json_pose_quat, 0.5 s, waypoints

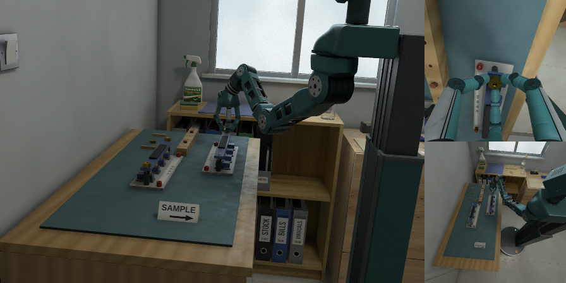R 407 -474 950, 0 1 -100, -93 37 0, 25, tips 0 -21 152, 18 10 152, -18 11 152. Base. Camera 277 1351 1409, 10 -96 -27, -99 -12 5
{"arm": {"position": [0.407, -0.474, 0.950], "rotation": [0.001, -0.560, 0.828, 0.003], "gripper": 0.025, "thumb": [0.000, -0.021, 0.152], "index": [0.018, 0.010, 0.152], "middle": [-0.018, 0.011, 0.152]}, "base": [0.000, 0.000, 0.000]}

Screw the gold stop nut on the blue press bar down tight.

{"arm": {"position": [0.406, -0.475, 0.950], "rotation": [0.001, -0.879, 0.477, 0.001], "gripper": 0.034, "thumb": [0.000, -0.026, 0.152], "index": [0.021, 0.013, 0.152], "middle": [-0.022, 0.012, 0.152]}}
